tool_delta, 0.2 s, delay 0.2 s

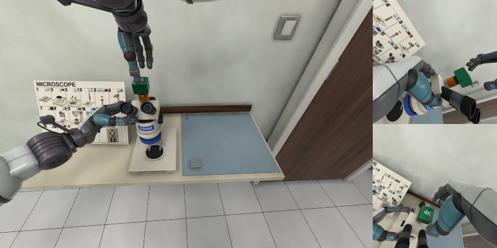R -136 207 470, 0 100 1, 6 -1 100, 76, tips 21 10 153, 34 106 155, 9 106 155. L -193 356 443, 98 0 21, 21 -13 -97, 74, tips 18 -20 156, 33 -111 157, 9 -118 154. Base. Head -3 43. Camera 1354, 0 68 73, 100 0 0

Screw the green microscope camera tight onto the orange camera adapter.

R420496491501500480499t499500500i500500500m500500500 L500499500501500500485t502484499i499510501m500500500 B500500500 E501500
